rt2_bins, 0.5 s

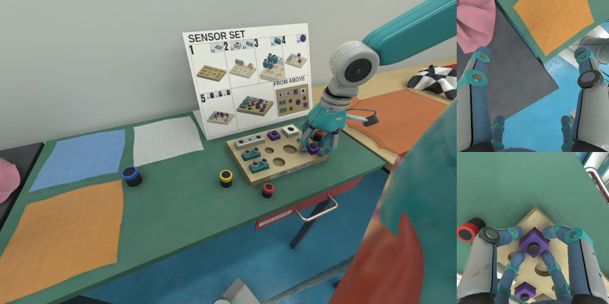R 247 -474 815, 1 0 -100, 34 94 0, 40, tips 0 -26 123, 26 0 123, 0 27 124, -26 0 123. L 459 234 1051, 0 -1 -100, -21 -98 1, 126, tips 0 73 123, 73 0 123, 0 -73 123, -73 0 123. Base. Head -42 44. Camera 137 -55 1142, 53 -48 -70, -67 -74 0

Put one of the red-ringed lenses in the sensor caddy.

0 128 125 153 128 128 119 179 128 129 127 127 128 128 128 127 127 128 128 128 128 128 128 128 128 128 0 128 128 128 128 128 128 128 128 128 128 128 128 128 128 128 128 128
